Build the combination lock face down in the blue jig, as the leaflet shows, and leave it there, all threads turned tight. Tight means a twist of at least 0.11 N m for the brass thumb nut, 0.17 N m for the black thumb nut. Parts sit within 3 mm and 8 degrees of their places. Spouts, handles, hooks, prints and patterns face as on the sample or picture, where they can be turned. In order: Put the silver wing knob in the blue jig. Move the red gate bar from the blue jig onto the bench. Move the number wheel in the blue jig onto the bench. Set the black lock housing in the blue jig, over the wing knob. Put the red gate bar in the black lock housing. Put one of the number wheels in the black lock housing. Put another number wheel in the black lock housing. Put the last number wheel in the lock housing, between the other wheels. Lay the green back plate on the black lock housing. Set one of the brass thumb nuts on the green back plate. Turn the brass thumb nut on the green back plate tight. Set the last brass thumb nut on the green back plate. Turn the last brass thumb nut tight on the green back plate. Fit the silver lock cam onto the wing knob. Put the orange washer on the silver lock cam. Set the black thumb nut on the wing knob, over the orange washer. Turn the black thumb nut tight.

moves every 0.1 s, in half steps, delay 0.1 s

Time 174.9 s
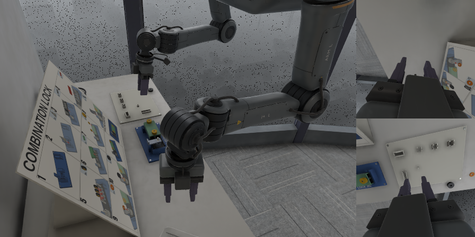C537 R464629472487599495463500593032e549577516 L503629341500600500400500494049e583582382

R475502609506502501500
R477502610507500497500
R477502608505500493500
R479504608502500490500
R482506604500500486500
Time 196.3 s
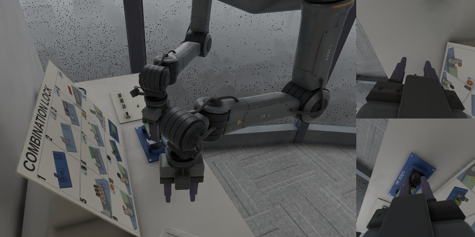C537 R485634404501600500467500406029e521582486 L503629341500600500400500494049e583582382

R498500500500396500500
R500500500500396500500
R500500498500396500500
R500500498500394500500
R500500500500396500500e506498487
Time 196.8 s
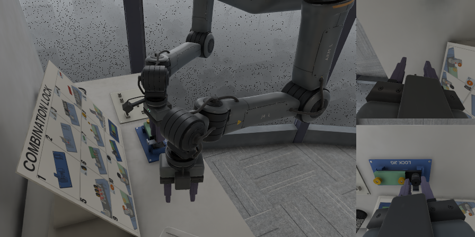C537 R485634403500600500562500421029e523582483 L503629341500600500400500494049e583582382

R500498500500400500500
R500500500500422500500
R500500500500448500500
R500500500500474500500
R500500500500492498500
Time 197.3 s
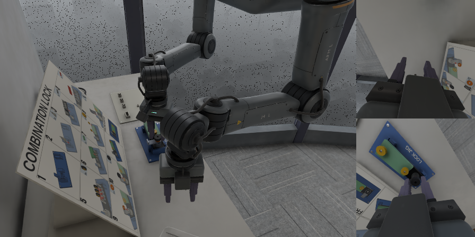C537 R485634403500600500598500482029e524581479 L503628341500600500400500494049e583582382

hold
hold
hold
R500500500500500500485
hold
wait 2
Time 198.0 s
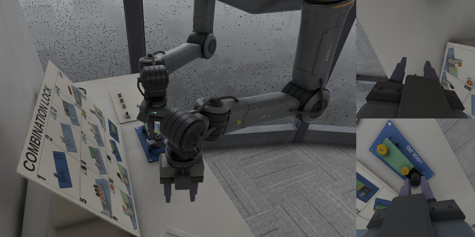C537 R485634403501600500599499483029e524581478 L503629341500600500400500494049e583582382

hold
hold
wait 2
R500500500500518502500
R500500500500538500500
R500500500500562500500
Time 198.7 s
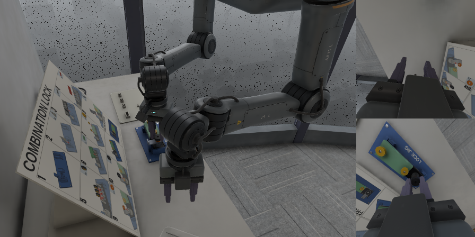C537 R485634403500600500597500474023e524581479 L503629341500600500400500494049e583582382

R500500500500584500500
R500500500500594500500
R500500500500598500500
R500500500500598500500
R500500500500598500500
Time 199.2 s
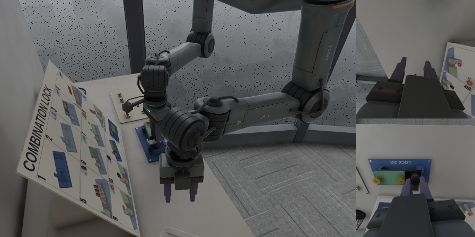C537 R485634403501600499546499411023e523582483 L503629341500600500400500494049e583582382

R500500500500598500500
R500500500502598500500
R500500500500598500500
R500500500500598500500
R500500500500598498500
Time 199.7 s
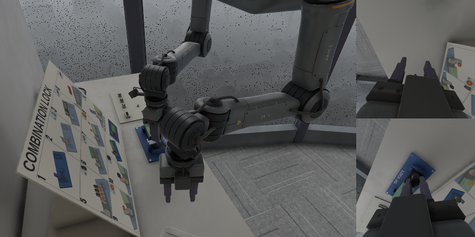C537 R485634403500600499455499411023e521582486 L503628341500600500400500494049e583582382

R500500500500598498500
R502500500500596500500
R500500502500596500500
R500500502500598498500e481498495
R502500500500592498510
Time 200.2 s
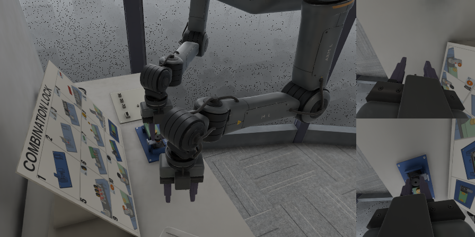C537 R485634403500600499402500483023e518582488 L503629341500600500400500494049e583582382

R502500500502556500506
R502500500502518500500
hold
hold
hold
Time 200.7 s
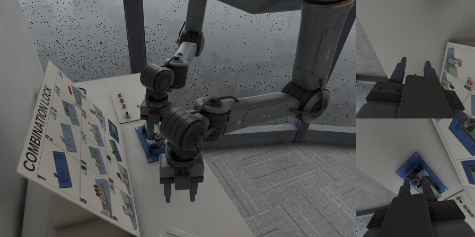C537 R485634403499600500401499517029e515582487 L503629341500600500400500494049e583582382

hold
hold
R500500500500482500500
R500500500500458500500
R500500500500430500500
R500500500500408500500
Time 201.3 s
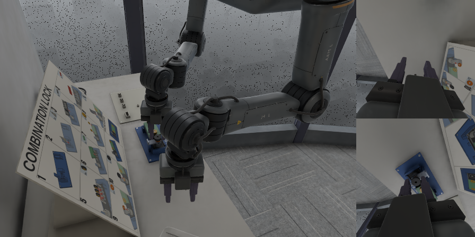C537 R485634403500600500400500495029e516582487 L503629341500600500400500494049e583582382

R500500500500398500500
R500500500500396500500
R500500500500396500500
R500500500500396500500
R500500500500396500500
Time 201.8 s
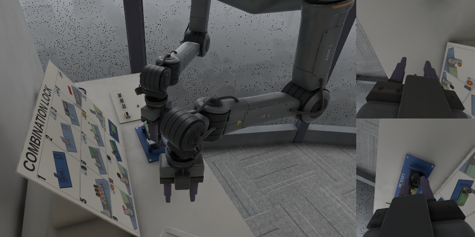C537 R485634403500600500449500414029e520582487 L503629341500600500400500494049e583582382

R500500500500394500500
R500500498500394500500
R500500500500396500500
R500500500500396500500
R500500500500396500500
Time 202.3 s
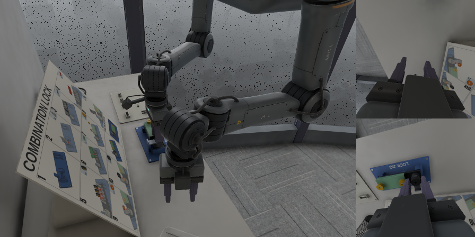C537 R485634403500600500545500411029e523582484 L503629341500600500400500494049e583582382

R500500500500396500500
R500498500500400500500e502498488
R500500500500422500500
R500500500500448500500
R500500500500472500500
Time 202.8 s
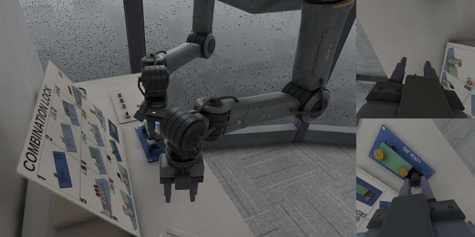C537 R485634403500600500597500476029e524581480 L503629341500600500400500494049e583582382

hold
hold
R500500500500502500485
hold
hold
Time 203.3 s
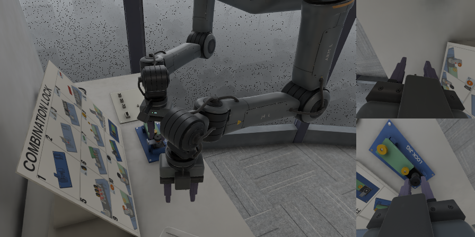C537 R485634403500600500599500483029e524581480 L503629341500600500400500494049e583582382

hold
hold
hold
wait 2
R500500500500516500500
R500500500500536500500
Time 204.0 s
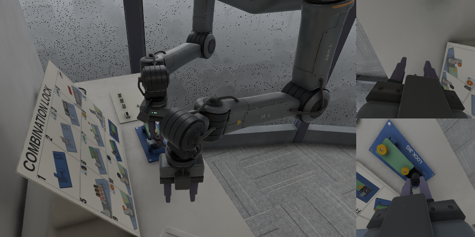C537 R485634403500600500599500483023e524581480 L503629341500600500400500494049e583582382

R500500500500562500500
R500500500500584500500
R500500500500594500500
R500500500500598500500
R500500500500598500500
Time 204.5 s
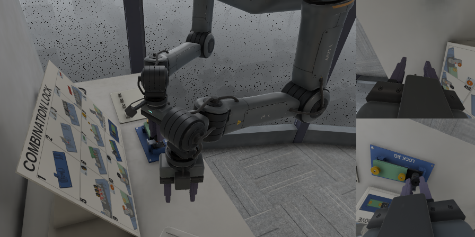C537 R485634403500600500569500428022e523582483 L503629341500600500400500494049e583582382

R500500500500598500500
R500500500500598500500
R500500500500598498500
R500500500500598498500
R502500500500598500500
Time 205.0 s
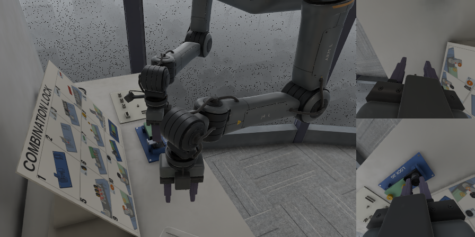C537 R485634403500600500482500402022e522582486 L503629341500600500400500494049e583582382

R502500500500598500500
R500500500500598498500
R500500500500598498500
R502500500500598500500
R502500500500596500500
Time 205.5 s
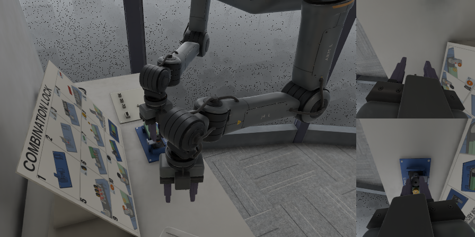C537 R485634403500600500410500456022e519582487 L503629341500600500400500494049e583582382

R500500500500590498510
R500500500500556498507
hold
R502500500500502500500
hold
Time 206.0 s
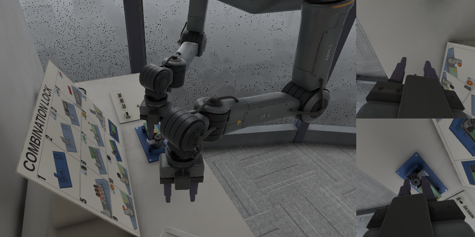C537 R485634403500600500401500517032e517582487 L503629341500600500400500494049e583582382

hold
hold
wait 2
R500500500500482500500
R500500500500458500500
R500500500500430500500
